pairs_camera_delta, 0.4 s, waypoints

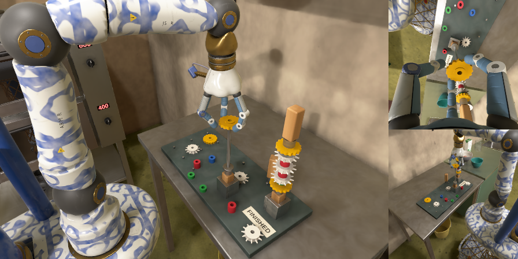R 76 -22 657, 9 80 59, 94 -27 22, 50, tips 0 -26 144, 32 14 146, -35 15 146. Base. Camera 661, -5 -81 -58

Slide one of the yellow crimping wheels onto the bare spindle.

position x=+0 y=+8 z=+6 grip=-14 thumb thumb_x=+0 thumb_y=+0 thumb_z=+0 index index_x=-12 index_y=-2 index_z=-3 middle middle_x=+12 middle_y=-3 middle_z=-3 | base forward=+0 left=+0 turn_left=+0.0
